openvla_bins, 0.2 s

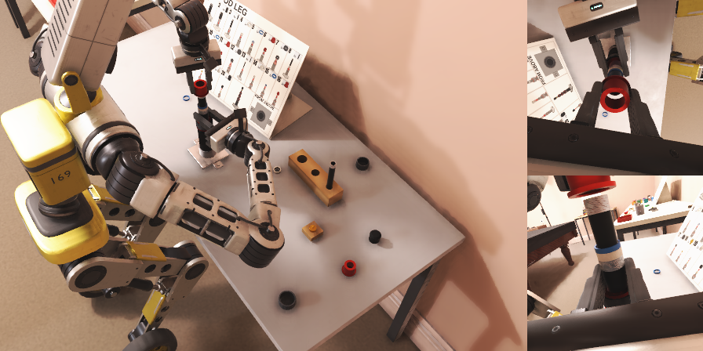R -165 -167 1438, -71 -55 43, 70 -56 44, 25. L -161 -227 1355, 0 62 79, -96 23 -18, 33. Base. Camera 1186, 0 -62 -78

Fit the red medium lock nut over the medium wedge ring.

128 128 128 128 128 128 0 128 133 135 128 128 128 53 128 128 128
